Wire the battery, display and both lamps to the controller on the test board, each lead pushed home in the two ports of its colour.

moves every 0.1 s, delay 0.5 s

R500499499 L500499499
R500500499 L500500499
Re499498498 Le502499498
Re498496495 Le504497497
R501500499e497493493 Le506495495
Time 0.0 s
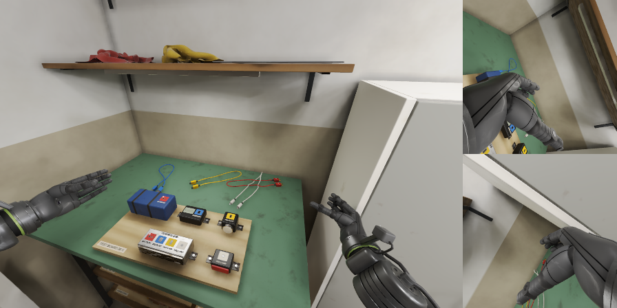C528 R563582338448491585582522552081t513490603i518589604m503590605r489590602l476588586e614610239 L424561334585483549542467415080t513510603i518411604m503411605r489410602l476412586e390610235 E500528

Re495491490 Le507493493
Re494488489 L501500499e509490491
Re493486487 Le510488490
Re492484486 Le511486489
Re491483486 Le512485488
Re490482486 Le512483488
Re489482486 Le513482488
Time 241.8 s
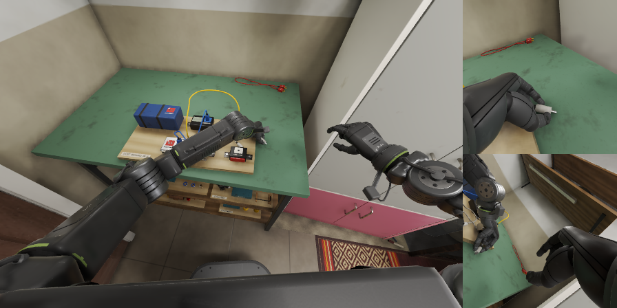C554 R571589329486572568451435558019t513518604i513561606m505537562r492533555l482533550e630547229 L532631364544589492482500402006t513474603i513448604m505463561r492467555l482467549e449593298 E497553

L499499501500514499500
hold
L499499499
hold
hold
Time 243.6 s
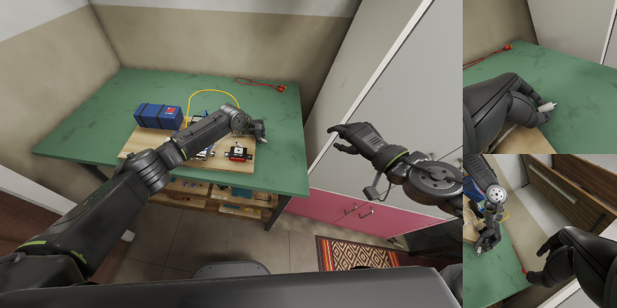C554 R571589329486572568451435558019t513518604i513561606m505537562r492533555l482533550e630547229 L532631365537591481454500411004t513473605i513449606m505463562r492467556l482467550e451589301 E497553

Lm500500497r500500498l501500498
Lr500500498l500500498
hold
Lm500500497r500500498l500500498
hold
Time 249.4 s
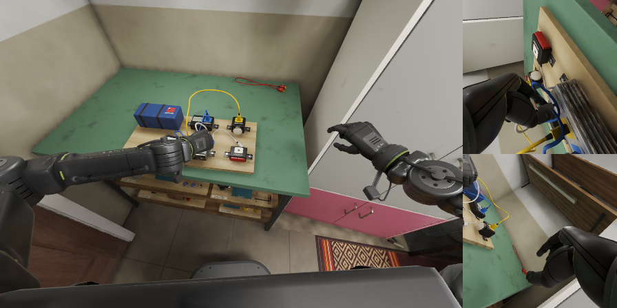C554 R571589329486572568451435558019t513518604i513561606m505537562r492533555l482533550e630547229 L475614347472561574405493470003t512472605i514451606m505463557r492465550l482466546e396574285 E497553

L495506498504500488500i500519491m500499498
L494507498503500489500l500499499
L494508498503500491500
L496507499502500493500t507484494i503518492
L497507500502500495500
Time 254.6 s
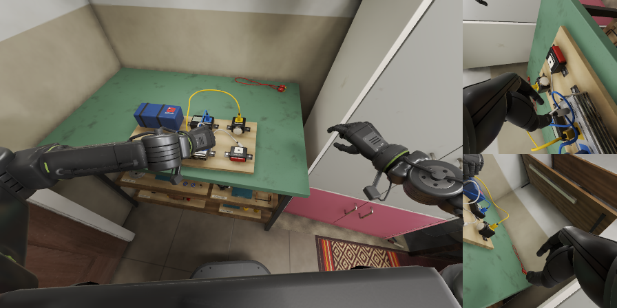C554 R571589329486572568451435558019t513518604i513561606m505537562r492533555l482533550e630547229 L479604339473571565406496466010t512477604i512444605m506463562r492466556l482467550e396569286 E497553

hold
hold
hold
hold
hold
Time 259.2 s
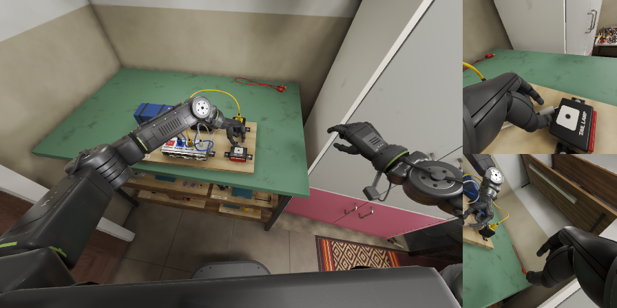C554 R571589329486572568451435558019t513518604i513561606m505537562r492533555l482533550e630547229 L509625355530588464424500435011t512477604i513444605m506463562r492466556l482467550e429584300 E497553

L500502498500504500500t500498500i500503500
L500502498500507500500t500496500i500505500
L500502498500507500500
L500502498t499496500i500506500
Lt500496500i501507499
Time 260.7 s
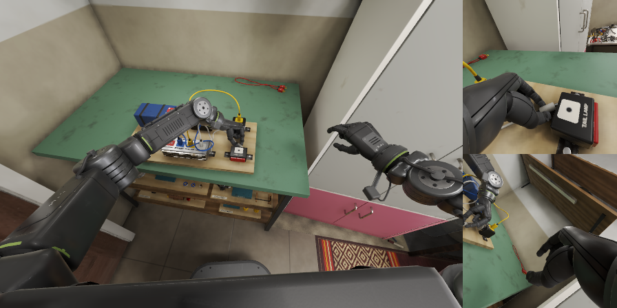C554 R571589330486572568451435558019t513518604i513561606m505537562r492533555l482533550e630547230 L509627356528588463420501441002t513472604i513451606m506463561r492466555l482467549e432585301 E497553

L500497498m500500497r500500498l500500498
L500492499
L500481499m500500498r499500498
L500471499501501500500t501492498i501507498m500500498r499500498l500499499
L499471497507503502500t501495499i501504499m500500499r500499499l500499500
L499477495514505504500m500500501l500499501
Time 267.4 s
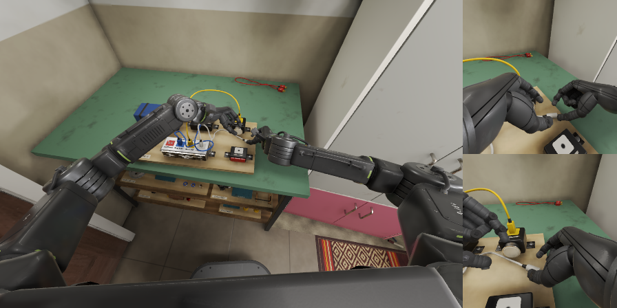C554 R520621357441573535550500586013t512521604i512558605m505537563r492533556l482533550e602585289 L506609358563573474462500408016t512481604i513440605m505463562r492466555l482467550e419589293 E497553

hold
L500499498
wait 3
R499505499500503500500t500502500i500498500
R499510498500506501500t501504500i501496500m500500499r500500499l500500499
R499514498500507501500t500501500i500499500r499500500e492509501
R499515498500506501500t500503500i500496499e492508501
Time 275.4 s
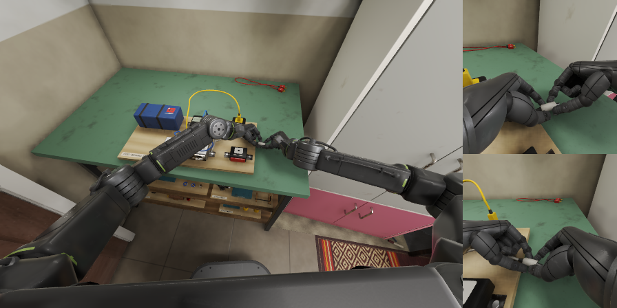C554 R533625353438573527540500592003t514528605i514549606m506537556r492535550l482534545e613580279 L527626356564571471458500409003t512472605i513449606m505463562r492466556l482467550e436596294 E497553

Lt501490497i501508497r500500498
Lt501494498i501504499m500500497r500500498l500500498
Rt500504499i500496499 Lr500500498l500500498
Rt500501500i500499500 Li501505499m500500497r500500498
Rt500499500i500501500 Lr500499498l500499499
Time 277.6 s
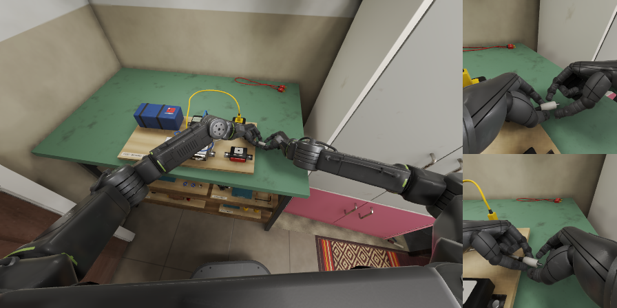C554 R533625353438573527540500592012t513522605i513556605m506537561r492534556l482533549e613580279 L528626356564571471458500409001t513470604i513449605m505463555r492465549l482466545e436596294 E497553

R531493473500480500500 L495480497511507507500
R528494475500481500500 L495481494515509511500
R523494479500484500500 L495483494518511513500e490482509
R515496486500489501500 L494483493519511514500
R508497493 L495484493519511514500t501492498i501507498r500499500
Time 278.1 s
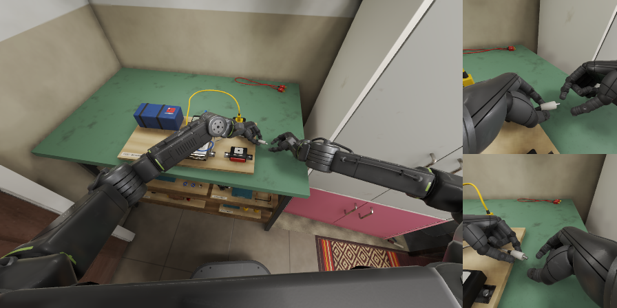C554 R540622349436574522533500594011t513522605i513556605m506536562r492534556l482533550e618575274 L527623356563572471458500409001t513470604i513449605m505463555r492465549l482466545e435595295 E497553

L494484493519511514500t501491497i501509497r500499499l500500499
L495484493519511513500t501490497i501510497m500499499
L495484492519511513500t501489496i502511496m500499498r500499498l500500498
L494485492519512513500t501487496i502512496
L493486491519511514500i502513495l500499499
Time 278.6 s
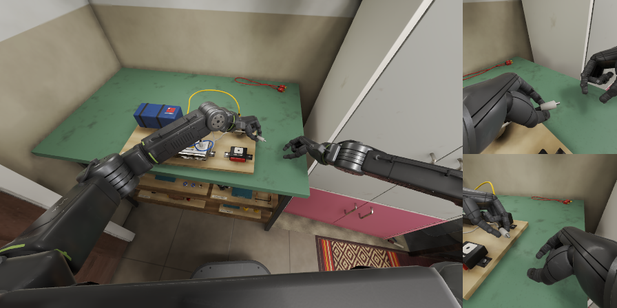C554 R549620341433574508512500599011t513522605i513556605m506536562r492534556l482533550e626565264 L525616355549585480446512417001t513470604i513449605m505463555r492465549l482466545e432590298 E497553

L491487491519511514500
L490489491519511514500
L489490491518511514500t501487495
L488493490518511514500
L488495490519511513500
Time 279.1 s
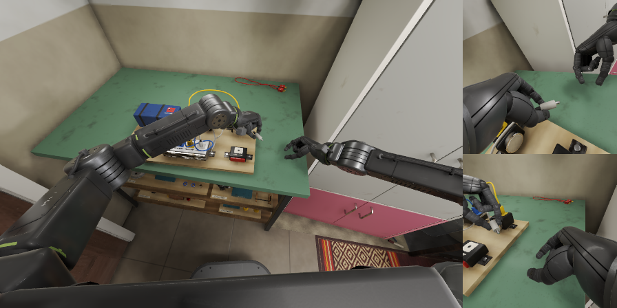C554 R550620340432573507511501599011t513522605i513556605m506536562r492534556l482533550e626564263 L522611353531595498432520430001t513469604i513450605m505462553r492464547l482465543e429584300 E497553

L487497490519511513500
L486499490519512514500
L486500490519512514500
L486501490519511514500
L487503490518511514500
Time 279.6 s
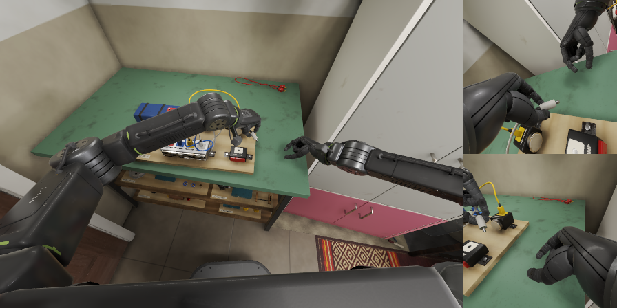C554 R550620340432573507511501599011t513522605i513556605m506536562r492534556l482533550e626564263 L518607350513597519419522446000t513469604i513450605m505462553r492464547l481465543e425579301 E497553

L487506490518511514500t501488496i502511496
L488509491518511514500t501487496i502512496
L490511492519511513500t500491497i501508497
L491513492519511513500t500494498i501505498e493500496
L493514493518511513500m500500501r500500501l501501501
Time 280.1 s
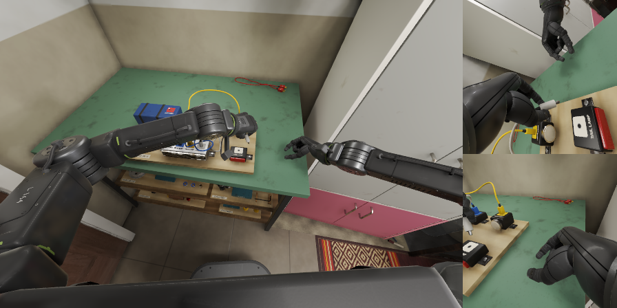C554 R550620340432573507511501599011t513522605i513556605m506536562r492534556l482533550e626564263 L513607347501590543408518465000t513469604i513450605m505462553r492464547l481465543e420577300 E497553

L495510495513508510500r500501501
L497506497m500501502
hold
hold
hold
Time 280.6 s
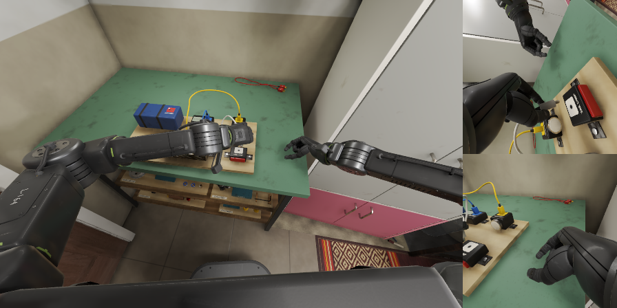C554 R550620340432573507511501599011t513522605i513556605m506536562r492534556l482533550e626564263 L509610345494578562402508480001t512469604i513449605m505462553r492464547l481465543e416577298 E497553

hold
L499502499507500501500
L499504498514500503500
L499507498518500504500
L499507498519500504500
L500506498514500503500
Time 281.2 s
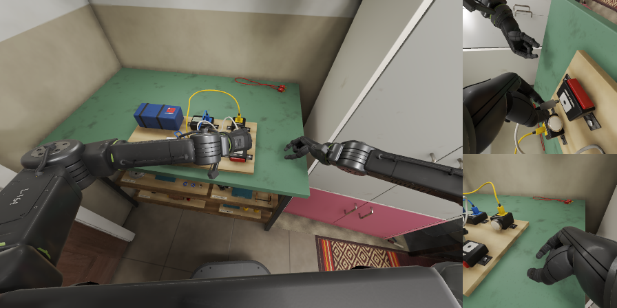C554 R550620340432573507511501599011t513522605i513556605m506536562r492534556l482533550e626564263 L508613345492570571401501488001t513469604i513449605m505463555r492465548l482466544e415577297 E497553

hold
hold
hold
hold
hold
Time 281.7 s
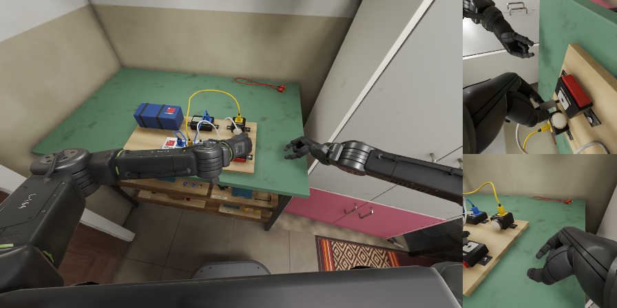C554 R550620340432573507511501599011t513522605i513556605m506536562r492534556l482533550e626564263 L508614345490558581401500488000t513469604i513449605m505463555r492465548l482466544e416582296 E497553

L498500499501500499500
L498500499502500499500
L498501499
L499501499
L499503499
L499505499
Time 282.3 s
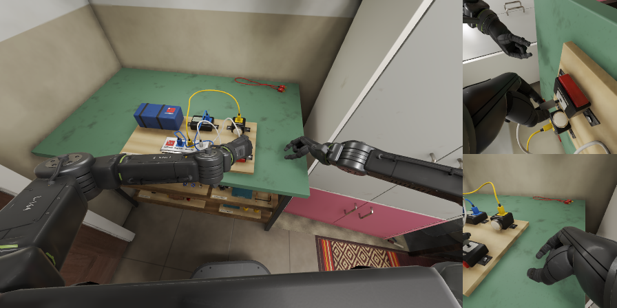C554 R550620340432573507511501599011t513522605i513556605m506536562r492534556l482533550e626564263 L508615345489552585401499488000t513469604i513449605m505463555r492465548l482466544e416584295 E497553

hold
L499503499
hold
Lr500500501l500500501
Lt501492498i501508498
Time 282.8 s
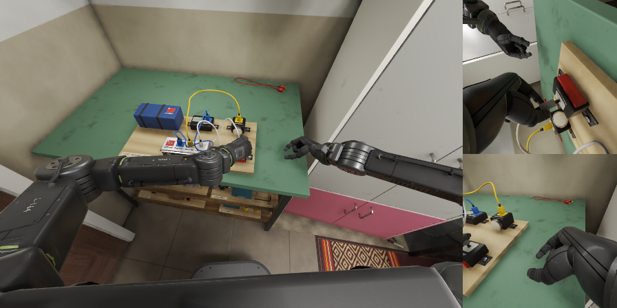C554 R550620340432573507511501599011t513522605i513556605m506536562r492534556l482533550e626564263 L508615345489551586401500488000t513469604i513449605m505463555r492465548l482466544e416585294 E497553

Lt502491497i502509497m500499499r500499499l500500499
Lt502488496i502513496
Lt503483493i503519493
Lt503481492i503520492m500500499
L498501499501500496500l500499500
L497503499501500492500m500500499r499500499
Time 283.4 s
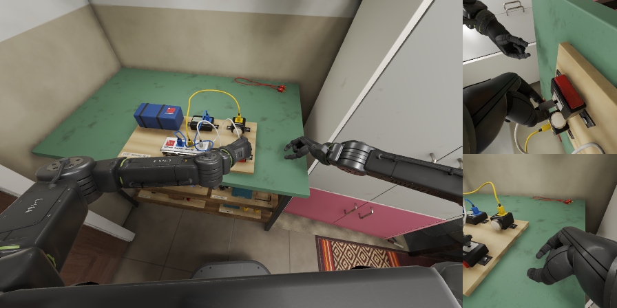C554 R550621340432573507511501599011t513522605i513556605m506536562r492534556l482533550e626564263 L508617345489551586401500488000t512469604i513449605m505463555r492465549l482466544e416586294 E497553

L496504499501500490500t503482492
R499499499 L495505499501500490500
L495506499501500491500
L496507499501500492500
L497507499501500494500
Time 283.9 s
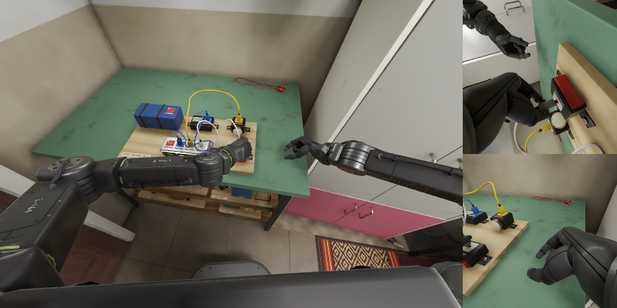C554 R550621340432573507511501599011t513522605i513556605m506536562r492534556l482533550e626564263 L508616345490551586401501488000t512467604i515450605m505462554r492464548l482465543e416586293 E497553

L498506499501500496500
L498506498
L498506498500500499500
L498507498
hold
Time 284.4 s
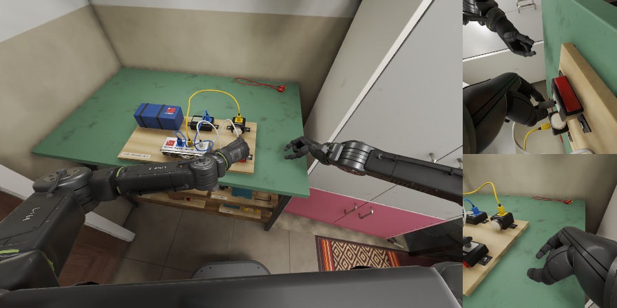C554 R550620340432573507511501599011t513522605i513556605m506536562r492534556l482533550e626564263 L507617345496550586402513488000t511466603i516449605m505462553r491464547l482465543e413591289 E497553

hold
hold
hold
L500503498497500502500t505491496i500517492
L500502498494501503500t504501500i499509496m500501504r500501503l500500501
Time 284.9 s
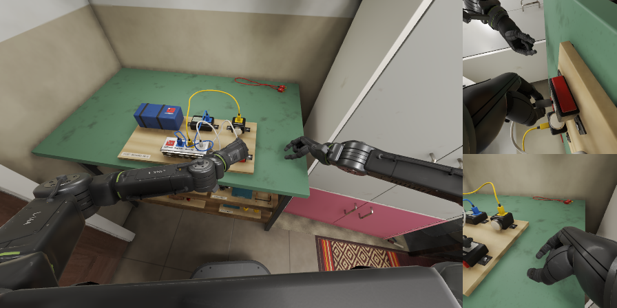C554 R550620340432573507511501599011t513522605i513556605m506536562r492534556l482533550e626564263 L507619346498549587402518488000t509462601i516451605m505462553r491464547l482465543e412593287 E497553

L500500498492501505500t504512503i499497500m500501505r501502507l501501503
L501499498491501506500t504515503i499493501m500501508r500501505l501502504
L501497498490501506500t503514503i499493501r500501504
L501496498490501506500t501508501i500495500m500500504r500500503
L501496497490501506500t500502500i500498500l500500501e505478515
L501496496491501506500i500501500r500500502l500500501e505479514
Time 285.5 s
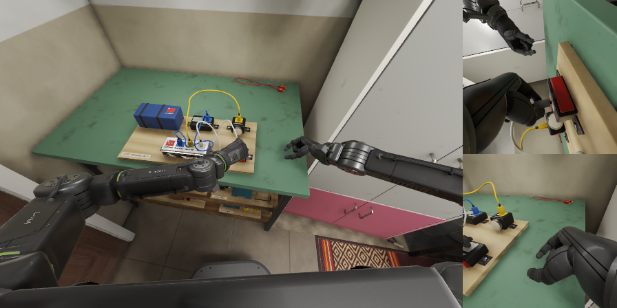C554 R550620340432573507511501599011t513522605i513556605m506536562r492534556l482533550e626564263 L507619346498551586402517487000t508462601i513452604m506463554r491464547l481465543e413592288 E497553

L501496495491501505500l500500501e506480513
L502497495491501505500l500500501
L501497496l500500501
L500498497496500502500l500500501
hold
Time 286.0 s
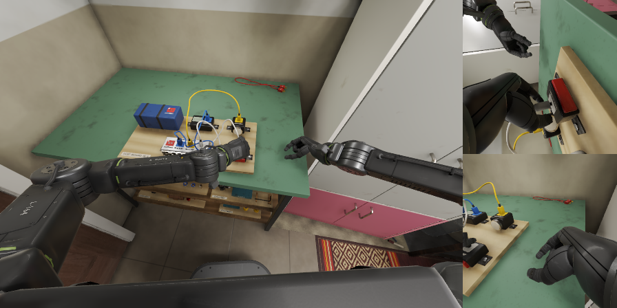C554 R550620340432573507511501599011t513522605i513556605m506536562r492534556l482533550e626564263 L507619345494561579401507487012t513478604i513443605m506464562r492466554l482467547e414586293 E497553

Ll500500501
hold
hold
L500497501t500496500i500505500
L500495502
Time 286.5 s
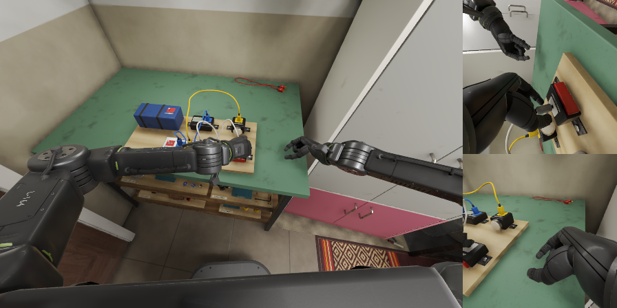C554 R550620340432573507511501599011t513522605i513556605m506536562r492534556l482533550e626564263 L508618343491568573401500488010t512477604i513444605m506464562r492466555l482467549e415580297 E497553

Lt500496500i500505500
L500496500t500496500i501505500
Lt500496500i501505500
Lt500499500i500502500
Lt501491497i502510496m500500499r500500499l501500499
Lt502482493i503518492m500500497r500500497l501500498
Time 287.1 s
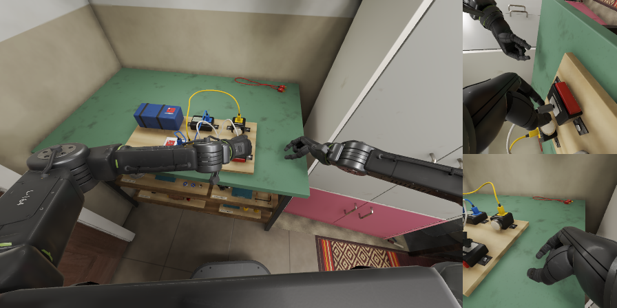C554 R550620340432573507511501599011t513522605i513556605m506536562r492534556l482533550e626564263 L508618344491569572401500488005t513474604i513448605m506464562r492466555l482467550e416579297 E497553

Lt502477490i504522489
L499499499m500500497l500500498
Lt502478490i505522489m500500497r500500498l500500498
Li504522489r500500498
Lm500500497r500500498l500500498
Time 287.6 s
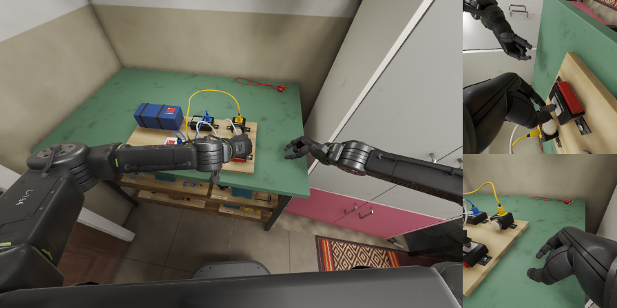C554 R550620340432573507511501599011t513522605i513556605m506536562r492534556l482533550e626564263 L508617344491569572401500488002t513472604i514451605m506464561r492466555l482467549e416579297 E497553

hold
Lm500500497r500500498l500499498
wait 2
L498501499500500496500m500499499r500499498l500499498
L497502499501500493500
L496503498501500490500
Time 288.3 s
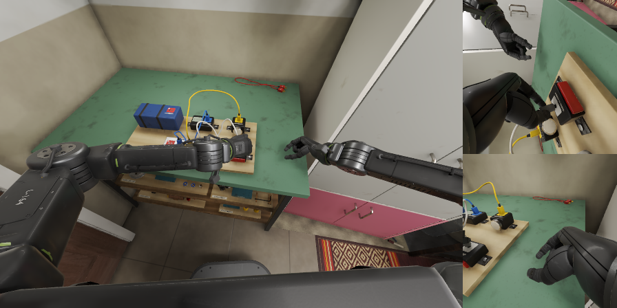C554 R550620340432573507511501599011t513522605i513556605m506536562r492534556l482533550e626564263 L508617344491569572401500488000t514471604i514452605m506463555r492466550l482466545e416579297 E497553

L496505498501500490500
L496506499501500491500
L497507499501500492500t503479491i504523489r500499499
L497507500501500494500
L497508500501500495500
L497509500500500497500
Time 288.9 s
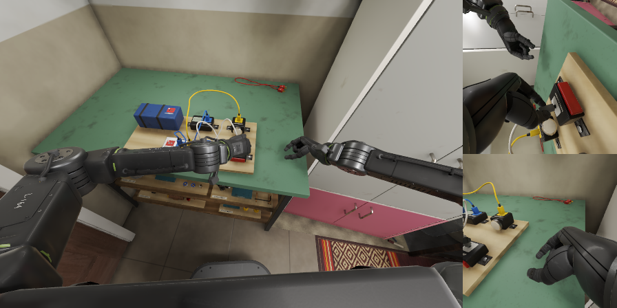C554 R550620340432573507511501599011t513522605i513556605m506536562r492534556l482533550e626564263 L508618344496569573401507488001t513470604i514452605m506462553r492465548l482465543e414581296 E497553

L497509501
L498508501t507480492r499499500
L498507501
hold
hold
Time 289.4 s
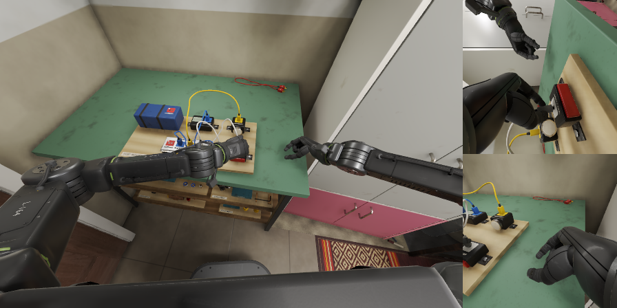C554 R550621341432573507511500599011t513522605i513556605m506536562r492534556l482533550e626564263 L508618344503567574402517488000t510469603i513451605m506462553r492465547l482465542e411585292 E497553

L498504501499500504500t506485495i503518493
L499503501499500507500t502495499i501506498
L500502501498500510500t500501500i500499500
L501501501498499512500t500501500
L501500500498499512500t500502500i500499500
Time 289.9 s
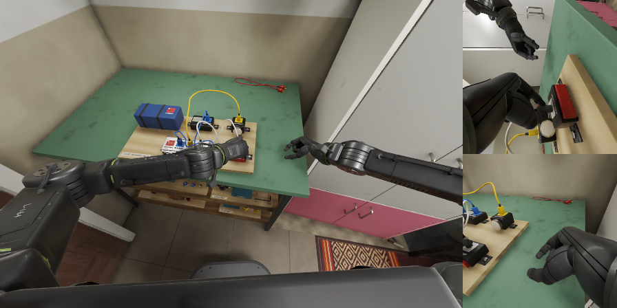C554 R550620341432573507511500599011t513522605i513556605m506536562r492534556l482533550e626564264 L508619344504567574402518488000t510469603i513451605m506462553r491464547l482465542e411586291 E497553

L502497496499500511500t500502500i500499500
L501494489t501506500i500495499m500500501r500501501l500500501
R499498498501500500500 L500489482499500504500t502507500i499494499m500501504r500500503l501502502
R499492496503498500500 L497481475t502505501i499496500m500501503r500501504l500501503
R498485494505495501500 L495472470499499500500t502502501m500501506r501503504l501502505e493489501
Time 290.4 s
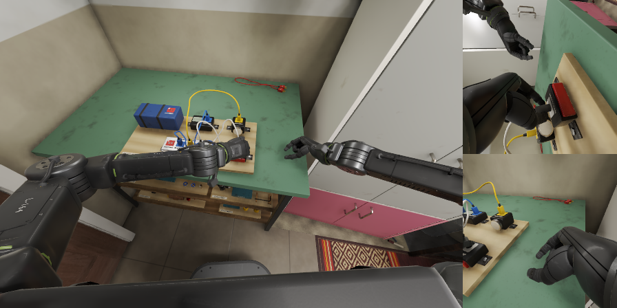C554 R550621340432573507511501599011t513522605i513556605m506536562r492534556l482533550e626564263 L508620344497568573401508488003t509471603i513448606m506462553r491464547l482465542e413584294 E497553

R498480492507493501500 L487463472498495497500i500501500m500500503r500502505e487485499
R497477491508492502500 L479457478496490493500t501500500l500500503e484482497
R495477490509491502500 L473457488493485490500m499500502r500499503l500500501e479484494
R492477490509491502500 L470460496492482488500r500500502l500500502
R490478489509491502500 L469463502491481487500r500500501
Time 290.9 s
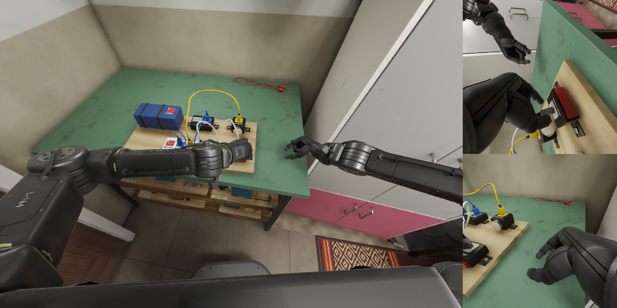C554 R550620340432573507510499600011t513522605i513556605m506536562r492534556l482533550e626564262 L508616339491569572401500488012t511478604i512442606m506463556r491465550l482466545e415580296 E497553

R488479489509491502500 L468465505491480487500m500500502
R485481488509491502500 L467467506491480486500
R482483488509491502500 L464469506491479486500
R480485488509490502500 L457472506491480486500
R478486489509490502500 L449476507491480487500
